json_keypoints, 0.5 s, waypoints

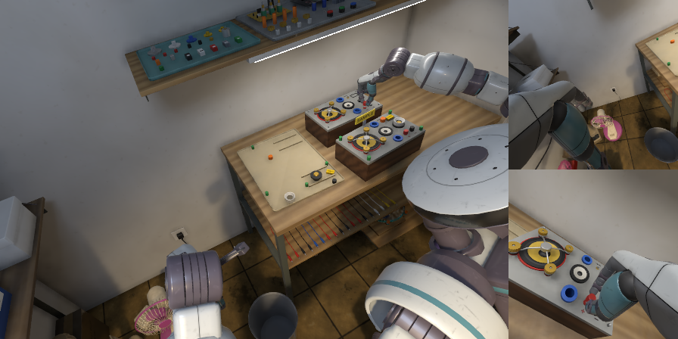R 712 -627 149, 0 1 -100, 95 -31 0, 3, tips 21 42 153, 24 75 155, 9 56 78. L 513 456 293, 0 0 -100, -100 0 0, 119, tips 21 14 152, 30 -130 154, 6 -130 154. Base. Camera 130 503 944, 59 -42 -69, -69 -71 -16
{"right": {"points": [712.5, -627.7, 269.0, 701.3, -623.5, 149.1, 723.5, -630.6, 149.0], "thumb": [21.3, 41.6, 153.4], "index": [23.7, 74.8, 155.0], "middle": [9.1, 55.7, 78.3]}, "left": {"points": [512.9, 456.1, 412.6, 443.4, 456.1, 292.6, 582.4, 456.1, 292.5], "thumb": [21.4, 13.5, 151.9], "index": [29.9, -129.6, 153.6], "middle": [5.8, -130.1, 154.5]}, "base": [0.0, 0.0, 0.000]}

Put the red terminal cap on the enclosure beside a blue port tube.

{"right": {"points": [711.7, -628.7, 259.8, 702.1, -624.9, 139.8, 721.1, -631.1, 139.8], "thumb": [23.3, 51.6, 150.4], "index": [24.7, 64.8, 152.0], "middle": [9.1, 55.8, 78.1]}, "base": [0.1, 0.1, 0.000]}
